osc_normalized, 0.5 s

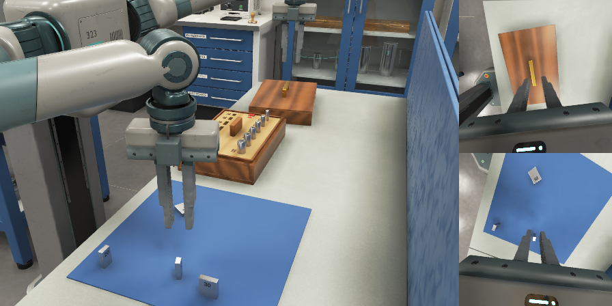R 529 -413 92, 0 1 -100, 96 27 0, 21. L 531 402 164, 0 0 -100, 99 11 0, 32. Base. Camera 788 -891 484, -30 84 -45, 94 34 0

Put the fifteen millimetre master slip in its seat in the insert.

[0.035, -0.116, -0.203, 0.002, 0.000, 0.032, 0.67, 0.000, -0.002, 0.001, 0.000, 0.000, 0.000, 0.50, 0.000, 0.000, 0.000]
